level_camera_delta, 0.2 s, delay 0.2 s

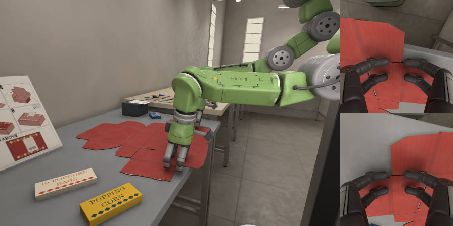R 121 300 880, -16 98 -6, -24 -10 -97, 29, tips 18 -23 128, 18 23 129, -18 25 131, -18 -24 130. L 26 300 529, -11 98 13, -27 10 -96, 28, tips 18 22 128, 18 -22 129, -18 -24 130, -18 24 130. Base. Camera 300, 1 25 97, 100 -2 0

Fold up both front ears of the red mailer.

R503500497500500500510t500496505i500505503m500500500r500498500 L504500502500500500515t500507506i500492504m500499500r500502501 B500500500
